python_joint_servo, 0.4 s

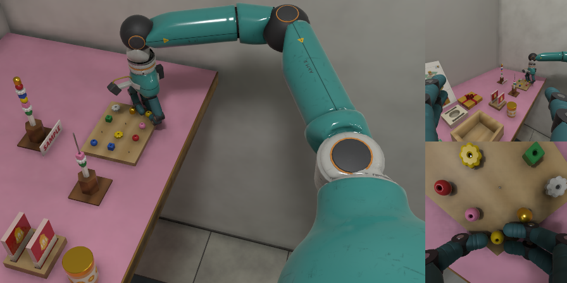R joints 119 91 -88 85 -76 85 -120, 554 -435 813, -1 1 -100, 75 -66 -1, 17, tips 0 -18 129, 12 16 131, -12 16 130. L joints 53 66 56 127 -68 78 -88, 399 274 1151, 61 -79 -7, -80 -60 -6, 126, tips 0 75 145, 12 -74 147, -12 -74 147. Torso joints 301. Base. Camera 162 346 1654, 20 -65 -73, -96 -29 0
right.servo_j([2.070, 1.595, -1.528, 1.476, -1.333, 1.485, -2.098])
right.gripper.move(0.017)
right.move_thumb(0.000, -0.018, 0.129)
right.move_index(0.012, 0.016, 0.131)
right.move_middle(-0.012, 0.016, 0.130)
left.servo_j([0.929, 1.149, 0.976, 2.217, -1.189, 1.366, -1.528])
left.gripper.move(0.126)
left.move_thumb(0.000, 0.075, 0.145)
left.move_index(0.012, -0.074, 0.147)
left.move_middle(-0.012, -0.074, 0.147)
torso.move(0.301)
base.move(0.000, 0.000, 0.000)

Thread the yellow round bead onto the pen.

right.servo_j([2.070, 1.595, -1.528, 1.476, -1.333, 1.484, -2.098])
right.gripper.move(0.004)
right.move_thumb(0.000, -0.011, 0.129)
right.move_index(0.012, 0.009, 0.131)
right.move_middle(-0.012, 0.008, 0.130)
